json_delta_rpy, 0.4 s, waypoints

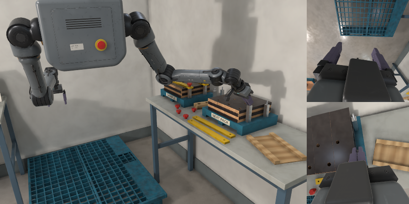R -87 -810 1028, 10 -64 -77, -99 -16 0, 6. L 525 214 977, 0 0 -100, 0 -100 0, 94. Base. Camera -1128 45 1501, 90 -27 -34, -30 -95 -5

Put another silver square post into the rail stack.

{"right": {"position": {"x": 0.0, "y": 0.0, "z": -10.7}, "grip": 0.00}, "left": {"position": {"x": -0.3, "y": -0.3, "z": -0.2}}}
